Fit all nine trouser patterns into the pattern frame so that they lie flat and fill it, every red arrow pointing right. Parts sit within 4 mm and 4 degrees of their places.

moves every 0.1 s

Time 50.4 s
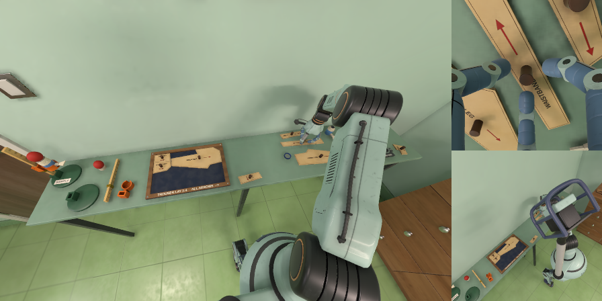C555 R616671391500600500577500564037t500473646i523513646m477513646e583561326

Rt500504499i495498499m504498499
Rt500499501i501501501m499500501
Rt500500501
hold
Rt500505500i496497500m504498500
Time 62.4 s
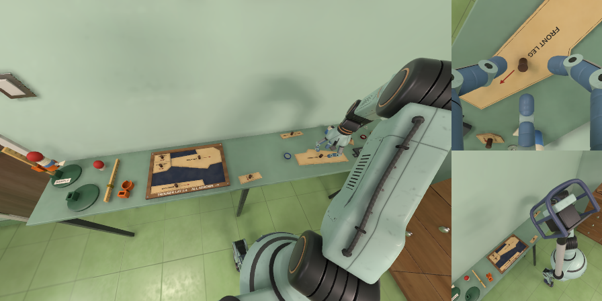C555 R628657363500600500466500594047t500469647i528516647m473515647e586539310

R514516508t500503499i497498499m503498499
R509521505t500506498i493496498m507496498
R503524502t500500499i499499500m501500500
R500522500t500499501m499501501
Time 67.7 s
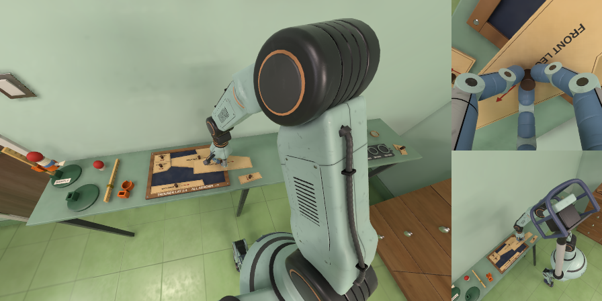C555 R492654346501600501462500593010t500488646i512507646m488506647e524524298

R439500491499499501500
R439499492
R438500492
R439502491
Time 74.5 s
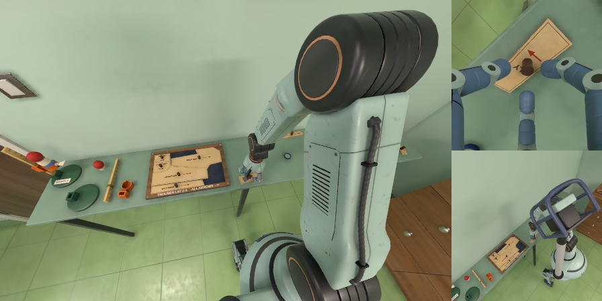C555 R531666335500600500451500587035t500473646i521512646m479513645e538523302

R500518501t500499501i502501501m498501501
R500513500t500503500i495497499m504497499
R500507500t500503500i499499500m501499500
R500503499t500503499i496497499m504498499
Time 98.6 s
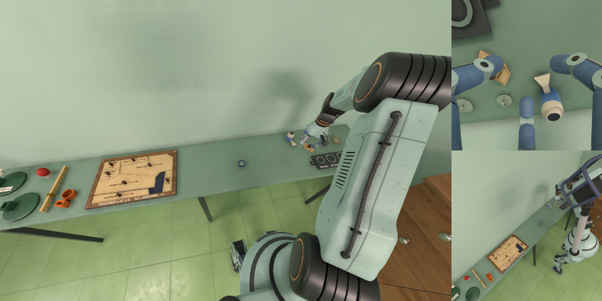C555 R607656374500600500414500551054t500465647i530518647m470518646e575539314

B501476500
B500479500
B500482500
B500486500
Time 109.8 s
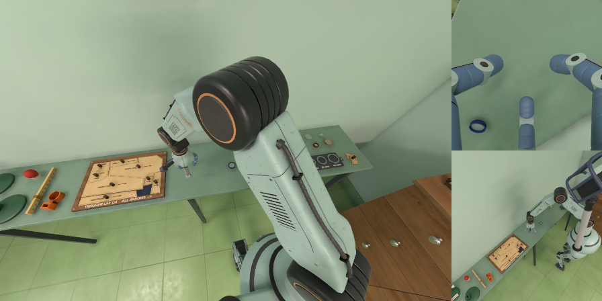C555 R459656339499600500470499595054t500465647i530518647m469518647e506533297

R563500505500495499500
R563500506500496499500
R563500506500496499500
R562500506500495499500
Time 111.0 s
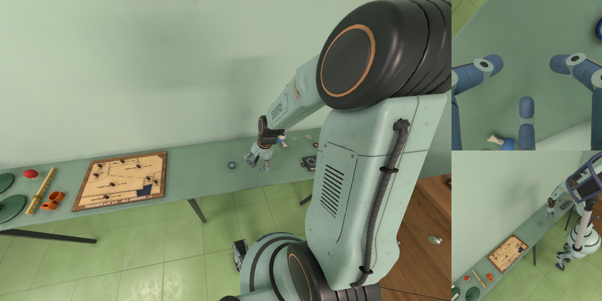C555 R542656346499600500451499587054t500465647i530518647m469518647e545520298

R563501507500495499500
R563501507500496499500
R563500507500496499500
R564500507500495499500
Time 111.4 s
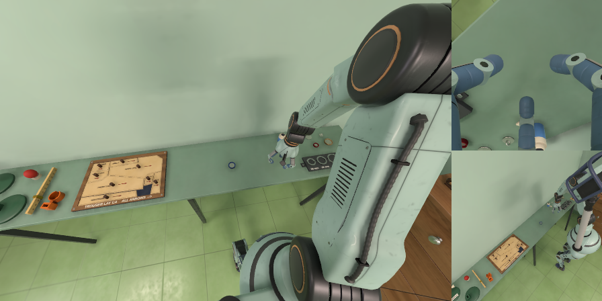C555 R569656348499600500445499583054t500465647i530518647m469518647e557522300

R564500507500495499500
R563501508500496499500
R563501508500496498500
R563501508500495498500
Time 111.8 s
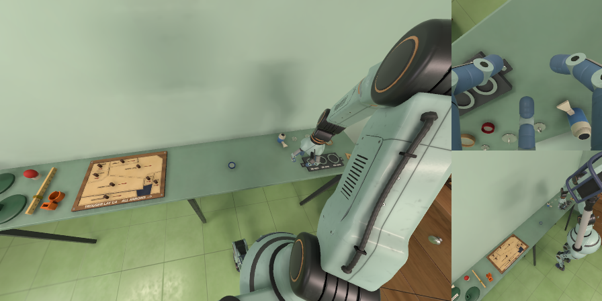C555 R597656350499600500439500579054t500465647i530518647m469518647e570526303

R563500507501495499500
R564500507501495499500
R563500507500496499500
R563501507500496499500
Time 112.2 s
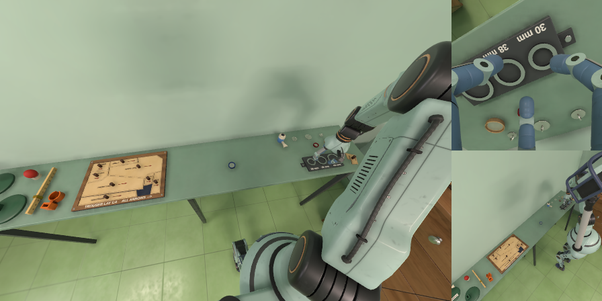C555 R621656352499600500434499575054t500465647i530518647m469518647e584533305

R563501507500495499500
R563500507500495499500
R563500507500496499500
R561501506500496500500
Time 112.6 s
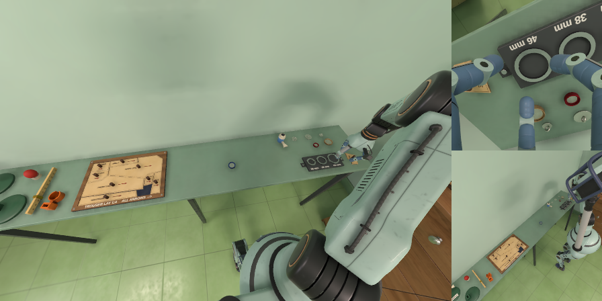C555 R652656355500600500428500570054t500465647i530518647m469518647e599545306

R556501506501496500500
R548500505501496499500
R534500503
R520500502500499499500
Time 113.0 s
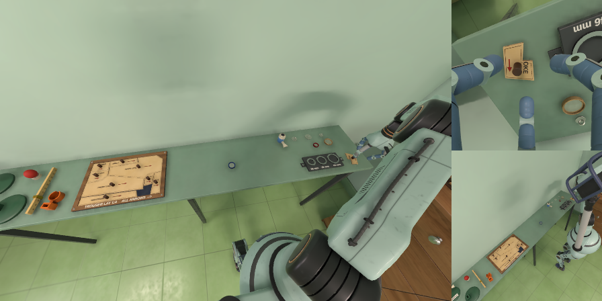C555 R672656356499600500425500566054t500465647i530518647m469518647e610559307

R509500502
hold
hold
hold
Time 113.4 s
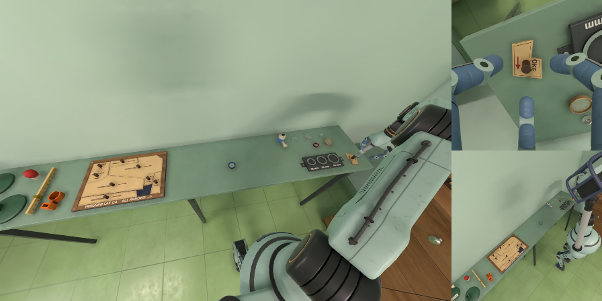C555 R675656357500600500424500565054t500465647i530518647m469518647e612561307

R501502505t500505500i495497500m504497500
R502506510
R503511512t500505500m504498500
R503516511t500503499i496498499m504498499
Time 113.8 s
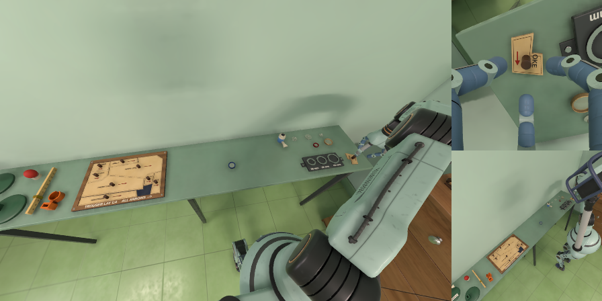C555 R675658360500600500424500565046t500469647i526515647m472515647e613566308

R502520507t500504499i494497498m506497498
R500523502t500502499i497498499m502499499
R500522500t500503500i496498499m503498500
R500518500t500502501i500500501m501500501
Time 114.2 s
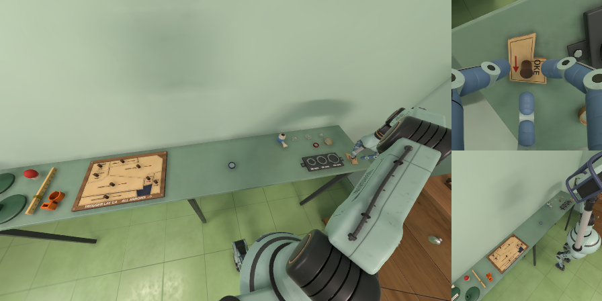C555 R676668362500600500424500566036t500473646i522513646m477513645e614573310

R500512501t500501500i498499500m502499500
R500507500t500499501i502501501m499501501
R500504500t500500501i501500501m500500501
hold
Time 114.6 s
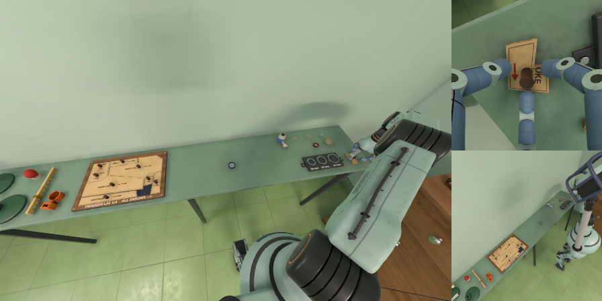C555 R676672362500600500424500565036t500473647i522513646m477513647e615575311

Rt500501500
hold
Rt500506500i495497500m505497500
Rt500506500
Rt500506500i495497500m505497500
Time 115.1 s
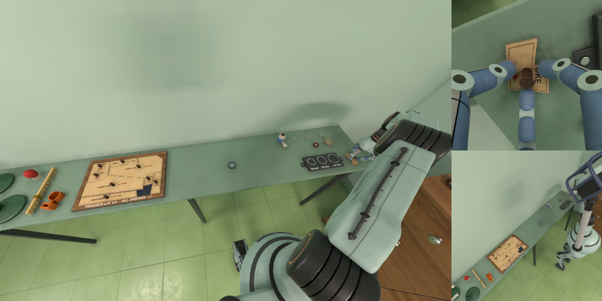C555 R676672362500600500424500565028t500479647i519511647m481511647e615575311

Rt500506500i495497500m505497500
Rt500506500i495497500m505497500
Rt500506500i495497500m505497500
Rt500506499i494497499m505497499
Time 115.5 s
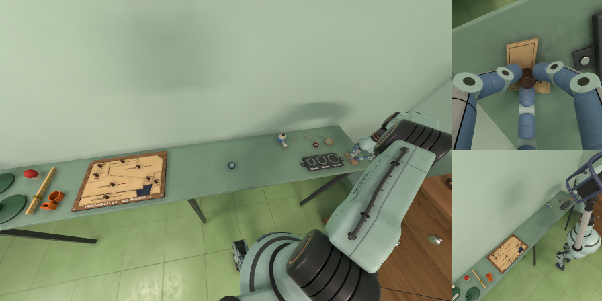C555 R676672362500600500424500565014t500486647i514508647m486508647e615575311

R500501500t500506499i494497499m505497499
Rt500502499i497498498m503498498
Rt500504498i494496497m506496497
R500500500
R500496500m506497497
R500491500
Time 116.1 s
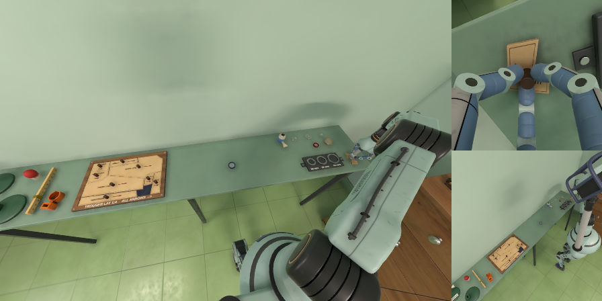C555 R676671362500600500424500565011t500488647i512507647m487507647e614575311

R500481499
R498473499
R490470498500501500500
R479473496500502500500
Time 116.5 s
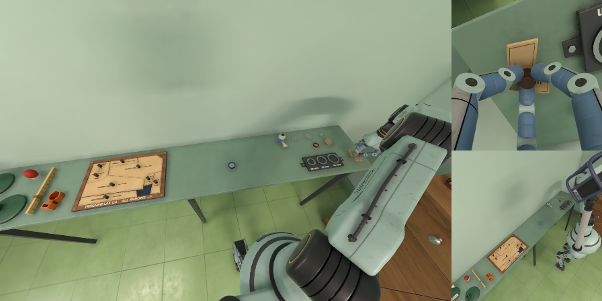C555 R674661361500600500425500566011t500488647i512507647m488507647e612567309

R464481494500504500500
R451490492500506500500
R444495491500507500500
R440498490500508501500
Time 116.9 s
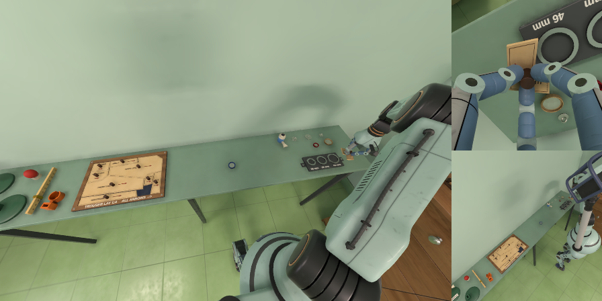C555 R655656359501600501430500572011t500488647i512507647m488507647e600548308

R438500489499508501500
R437500489499508501500
R437500489499508501500
R438500489499508501500
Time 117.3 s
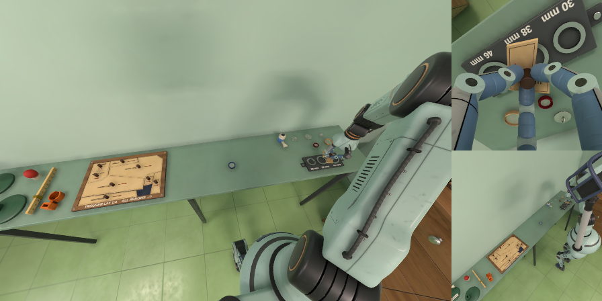C555 R631656355501600501438500579011t500488647i512507647m488507647e585534305

R438500489500507501500
R438500489500507501500
R439499490499508501500
R439499490499508501500
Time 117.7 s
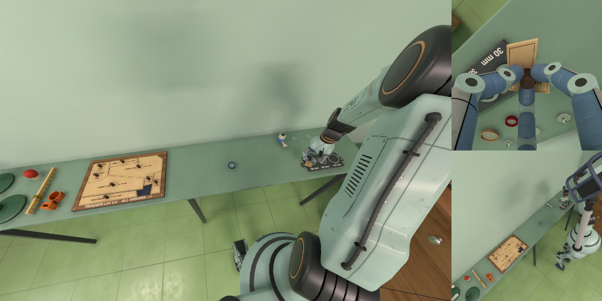C555 R604656351501600501448500585011t500488647i512507647m488507647e571526303

R438500490500508501500
R438500489500508501500
R439500490500507501500
R439500490500507501500
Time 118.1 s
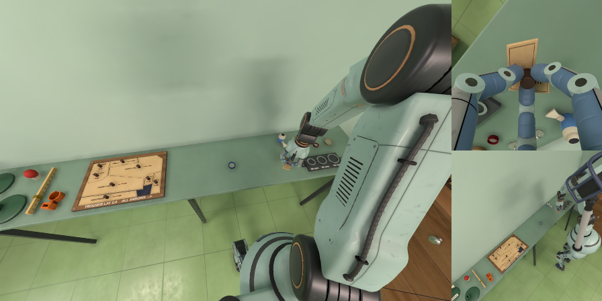C555 R573656346501600500460500591011t500488647i512507647m488507647e558521299

R438500490500508501500
R438500490499508501500
R438500490499508501500
R438500490500507501500
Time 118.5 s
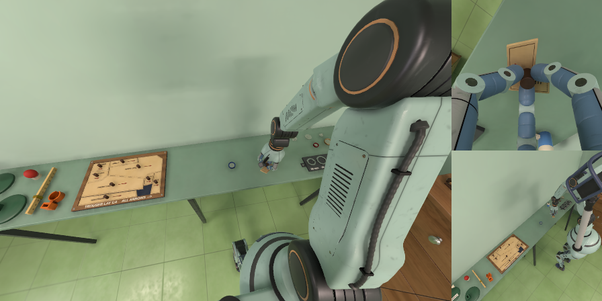C555 R547656342501600500471500596011t500488647i512507647m488507647e546519296

R437500490500507501500
R437500490500508501500
R437500491500508501500
R437500491500508501500
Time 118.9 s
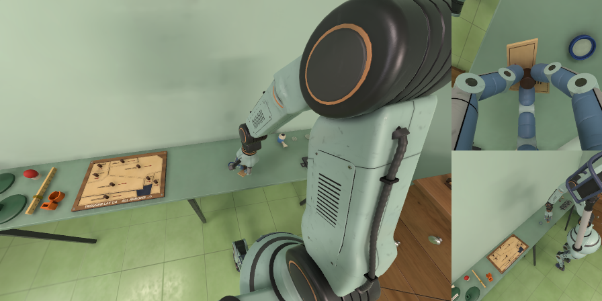C555 R523656338501600501481500598011t500488647i512507647m488507647e535519294

R437500490499508501500
R437500491499507502500
R437500491500507501500
R437500491500508501500
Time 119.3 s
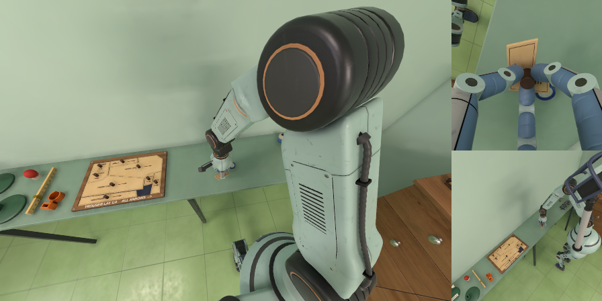C555 R492655333501600500494500600011t500488647i512507647m488507647e522522293

R437500490500508501500
R437501490499508501500
R437501491499507501500t500504498i494497497m505497498
R437500491500507501500
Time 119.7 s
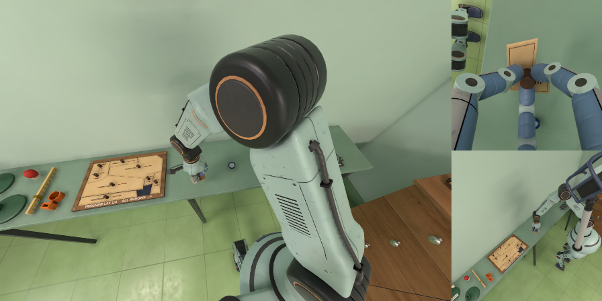C555 R465656329501600500505500600011t500488647i512507647m488507647e509528292

R437500490500508501500
R437500490500508501500
R437500490500508501500
R438500490500508501500
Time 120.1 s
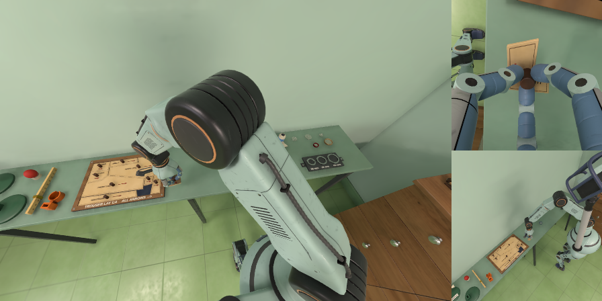C555 R438655325501600500517500598011t500488647i512507647m487507647e494537290

R439501490500507501500
R439503490500507501500
R446509492500507501500
R455515493500506501500
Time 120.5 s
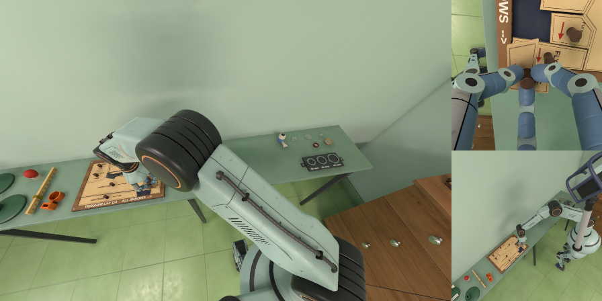C555 R412657321501600500528500596011t500488647i512507647m487507647e480552288

R470520495
R482522497500502501500
R493517500
R498511501
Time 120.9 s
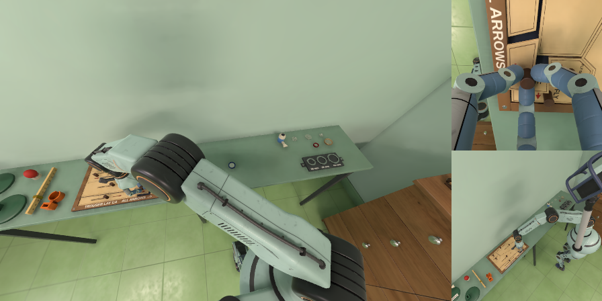C555 R403665320500600500532500595011t500488647i512507647m487507647e473563288

hold
R501502500
hold
R500500500
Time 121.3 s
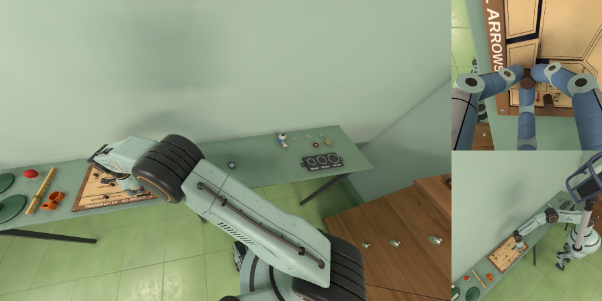C555 R403667320500600500532500595011t500488647i512507647m487507647e473564288

hold
R500501500501499499500
R499503499502498498500
R499505499
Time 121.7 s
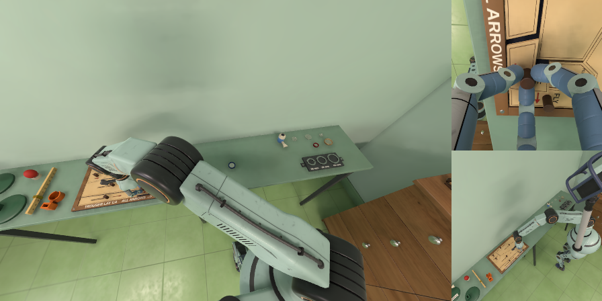C555 R403667320501600501531498595011t500488647i512507647m487507647e472565287

R500505500
R500505501
R500506500
R500506500
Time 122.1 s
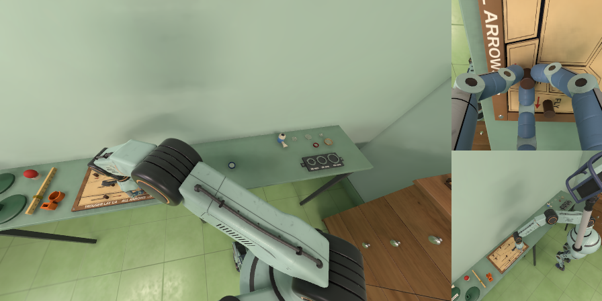C555 R402670320502600502530498595011t500488647i512507647m487507647e472566287

R500505500
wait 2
Rt500503499i496498498m504498498
Rt500501499i499499499m501499499
Rt500499500i501501500m499501500
Rt500497500i503502500m497502500
Rt500495500i504502500m496503500
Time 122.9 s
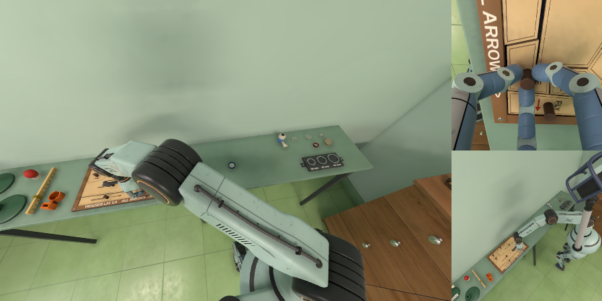C555 R403671320502600502530498595014t500486647i513508647m486508647e471567287

Rt500492500i506503500m494503500
Rm496502500
Rm498501500
Rt500499500i501501500
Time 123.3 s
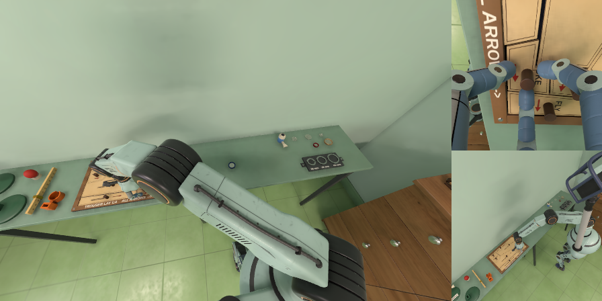C555 R403671320502600502530498595027t500478647i519511647m481511647e471567287

hold
hold
R500496500499499501500
R500490500t500495500i505502500m496503500
R500481499499499501500t500483500i515508500m485509500
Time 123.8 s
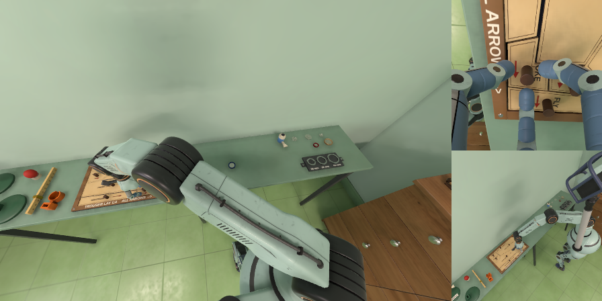C555 R403669320501600501530499596029t500477647i519511647m480511647e472565288

R499473496499496501500t500472500i524514500m476514500
R497465490500490500500t500466499i530518499m469517499
R496460484500484500500t500463499i533519499m467519499
R494459478500478500500t500470500i530517499m470517499
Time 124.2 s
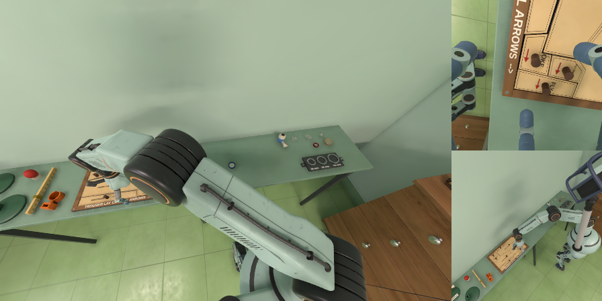C555 R401655316500600500516500599104t500438647i551530648m448530648e475557284

R492458473500473500500t500481500
R491459471500470499500
R491459471500469499500t500495499
R491458470500469500500t500497499
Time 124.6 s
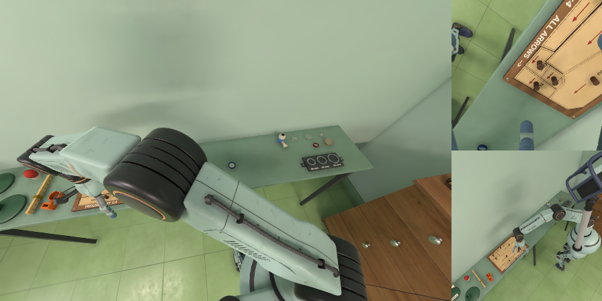C555 R397634302500600501467499594142t500418647i571541646m429541647e477548277

R492460470500470500500t500499500
R493463473500473500500
R494469479500478499500
R495478485499484499500
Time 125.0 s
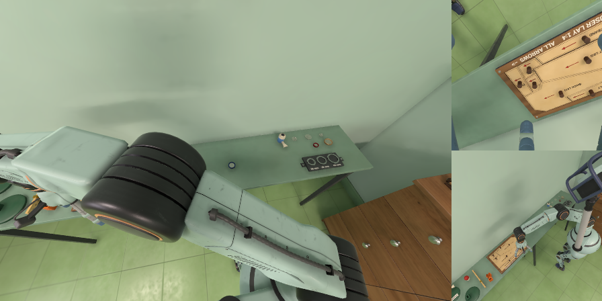C555 R394619291500600501434499575142t500417647i571541646m429541647e477544271

R497488491499491500500
R499495497500496500500
hold
hold
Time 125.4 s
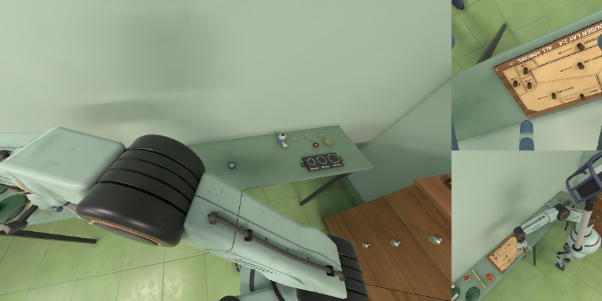C555 R393617290500600501430500571142t500418647i571541646m429541647e477543269

hold
hold
R500500500
hold
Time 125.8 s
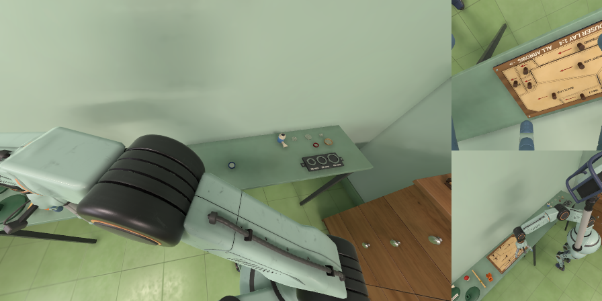C555 R393617290500600500430500572142t500418647i571541646m429541647e477543269

hold
hold
hold
hold
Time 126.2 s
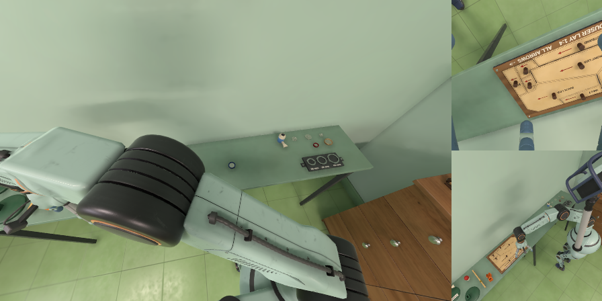C555 R393617290500600500430500572142t500418647i571541646m429541647e477543269

done
